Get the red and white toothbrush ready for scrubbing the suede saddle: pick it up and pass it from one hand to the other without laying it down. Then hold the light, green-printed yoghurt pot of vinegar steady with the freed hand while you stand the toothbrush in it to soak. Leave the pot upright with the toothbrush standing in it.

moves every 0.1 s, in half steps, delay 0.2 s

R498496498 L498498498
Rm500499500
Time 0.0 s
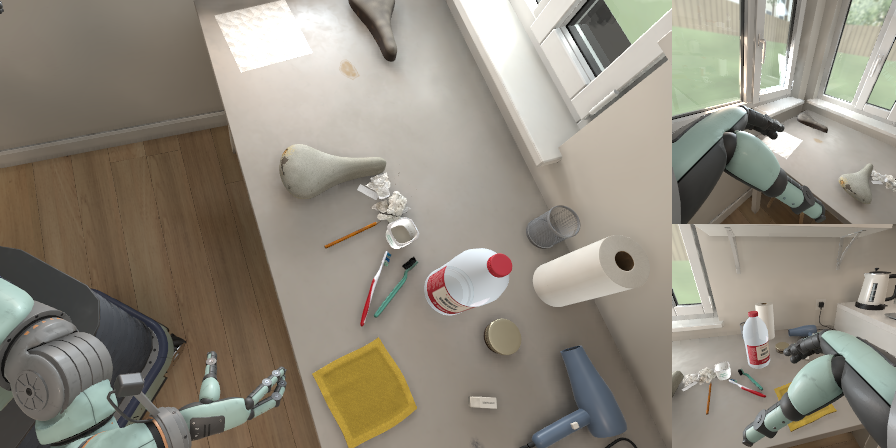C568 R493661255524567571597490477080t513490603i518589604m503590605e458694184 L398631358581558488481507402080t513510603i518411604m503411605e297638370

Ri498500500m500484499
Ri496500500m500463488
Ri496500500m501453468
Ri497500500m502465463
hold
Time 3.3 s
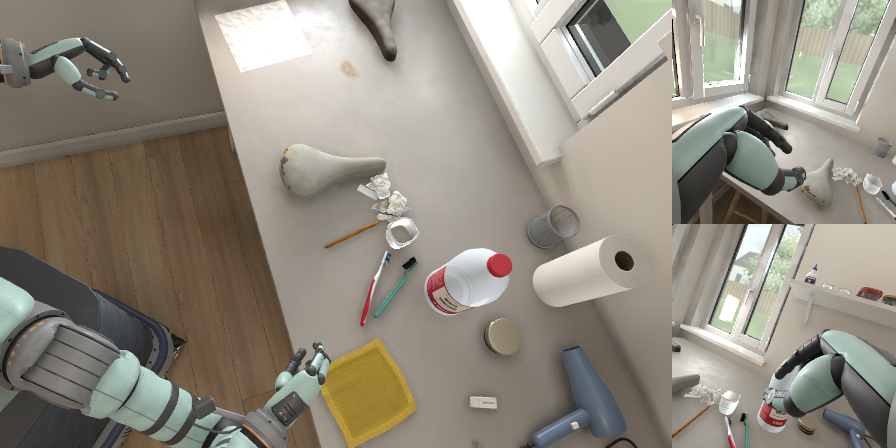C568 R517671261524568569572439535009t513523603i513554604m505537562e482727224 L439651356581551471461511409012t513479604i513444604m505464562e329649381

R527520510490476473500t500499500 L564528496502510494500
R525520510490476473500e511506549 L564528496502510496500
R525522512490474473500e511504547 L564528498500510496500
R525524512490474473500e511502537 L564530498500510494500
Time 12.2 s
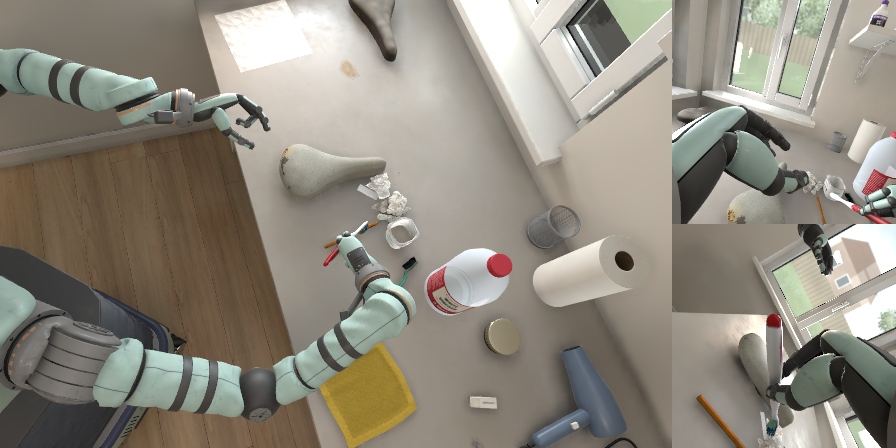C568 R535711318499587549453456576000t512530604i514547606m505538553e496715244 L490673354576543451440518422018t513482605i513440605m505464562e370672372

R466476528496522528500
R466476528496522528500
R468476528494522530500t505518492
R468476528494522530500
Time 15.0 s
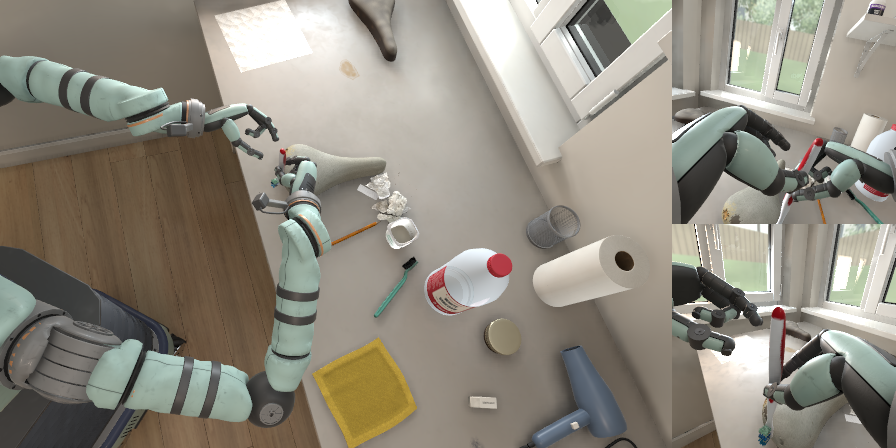C568 R503691348450568554559481579001t515529605i513548606m505538553e501702242 L495676350575547453440519422018t513482605i513440605m505464562e375672368

L511506489
L504502494
Rt500509497
R498496498
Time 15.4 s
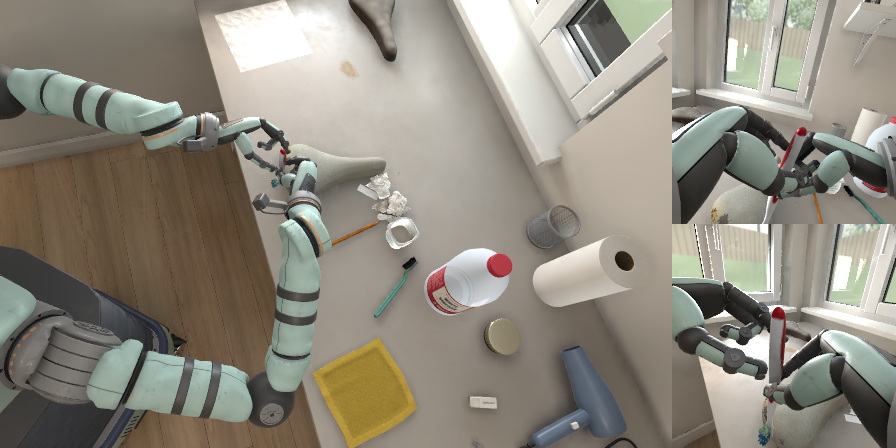C568 R503691348450568554559481579001t515529605i513548606m505538553e501702242 L500679347574548454439519423018t513482605i513440605m505464562e380672363

Lt500496500i500501501
Lt500493500i500504501
Li500505500
Lt500494500i500507500
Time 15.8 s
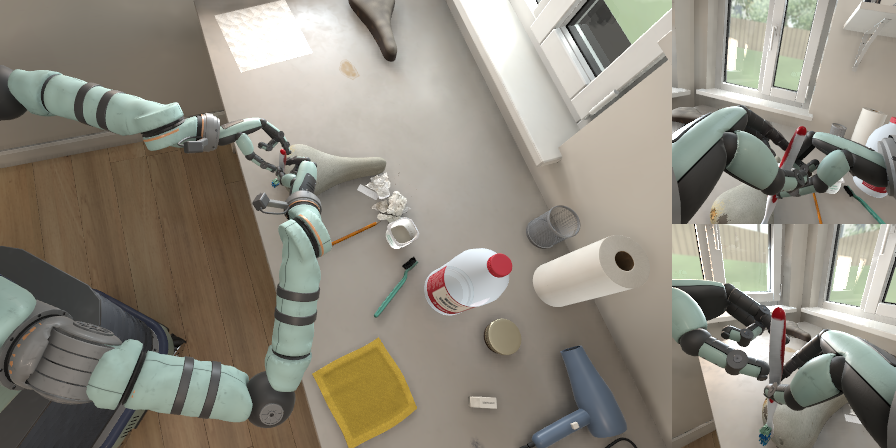C568 R503691348450568554559481579001t514529604i513548606m505538553e501702242 L500679347574548454439519423016t513481605i513440606m505464562e380672363

Lt500495500i500507500
Lt500495500i501506500
Lt500495500i501508500
Lt500495500i500502500
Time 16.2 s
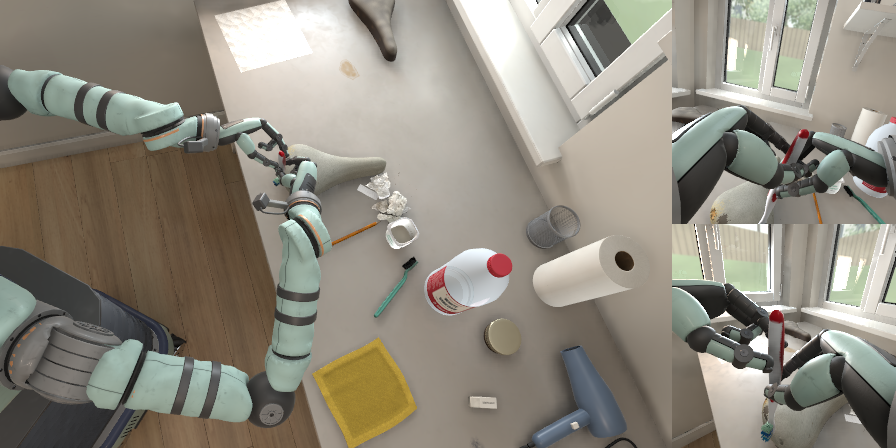C568 R503691348450568554559481579001t514529604i513548606m505538553e501702242 L500679347574548454439519423005t513473605i513447606m505464562e380672363

Lt500495500
Lt500495498i501508497
Lt501490496i503516495m500500498
Lt502484493i504522491m500500497
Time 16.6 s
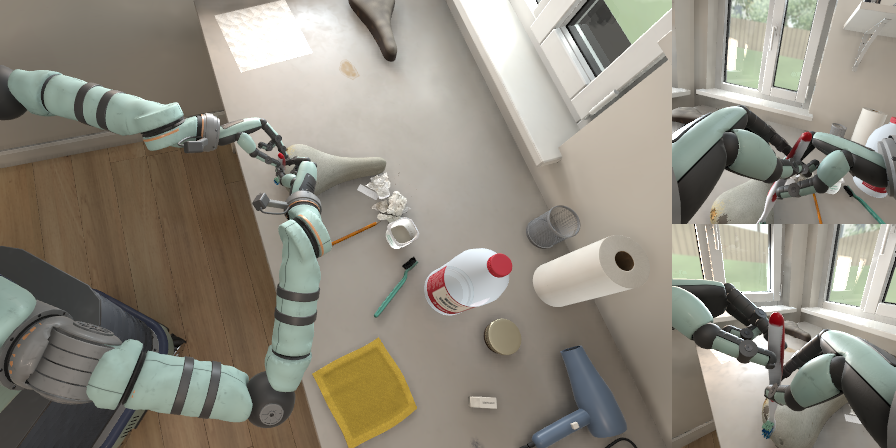C568 R503691348450568554559481579001t513529604i513547606m505538553e501702242 L500679347574548454439519423000t513469605i513449606m505464563e380672363

Lt502481492i504521491
Lm500500497
hold
Lm500500497
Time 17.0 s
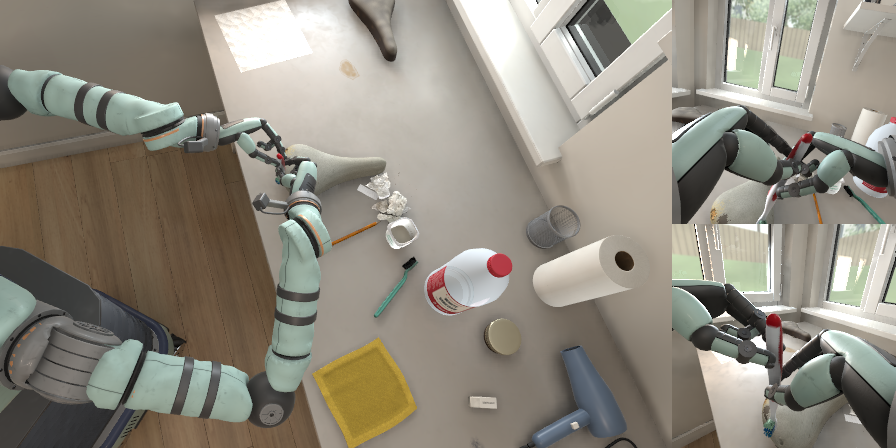C568 R503691348450568554559481579001t513529604i513547606m505538553e501702242 L500679347574548454439519423000t513469604i513452606m505464560e380672363

hold
Rt500507498i501493498
Rt500502499i500498499 Lm500500497
Rt500499500i500501500
hold
Rt501499500i500502500 Lt503481492m500499498
Rt501498500i500503500
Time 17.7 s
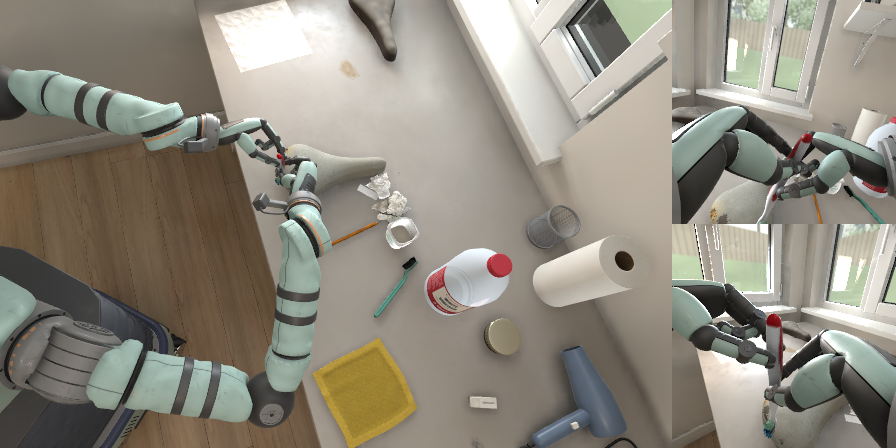C568 R503691348450568554559481579003t513528605i513548606m505538553e501702242 L500679347574548454439519423000t512469604i513452606m505463555e380672363

Rt500494500i499507500m500500501
Rt499491500i499510500m500501503
Rt499494500m500499506
Rt500498500i500504500m500497505
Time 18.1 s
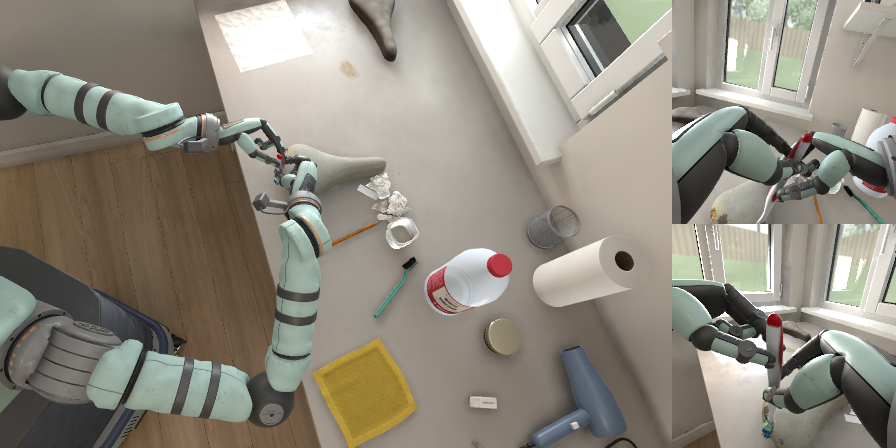C568 R503691348450568554559481579007t513525605i513552606m505538553e501702242 L500679347574548454439519423000t513469604i513452606m505462553e380672363

Rm500499505
Ri500500499m500500504
hold
hold
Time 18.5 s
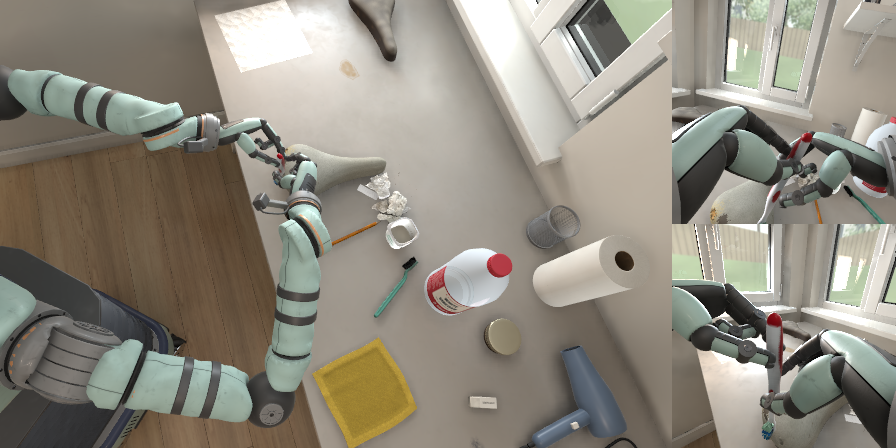C568 R503691348450568554559481579015t513520605i513559606m505536559e501702242 L500679347574548454439519423000t513469604i513452606m505462553e380672363

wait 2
R498494498t500497500i500503500
R503488492t500491500i500508500
R511480485t500486500i500513500
R522470474500502500500t500483500i500517500e502492498
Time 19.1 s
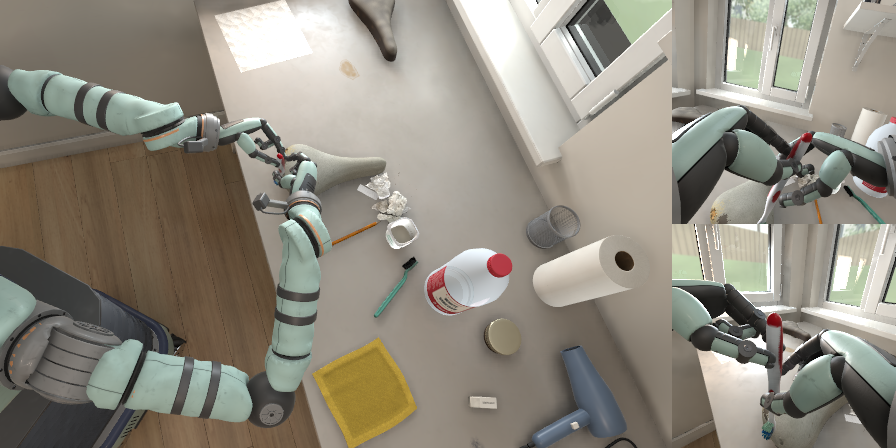C568 R503691348450568554559481579016t513520605i513560605m505537562e501702242 L500679347574548454439519423000t513469604i513452606m505462553e380672363

R534466468498504500500t500482500i500518500
R546484473496506500500t500486500i500513500
R557506478496510502500t500492499
R571526481494516502500i500502500
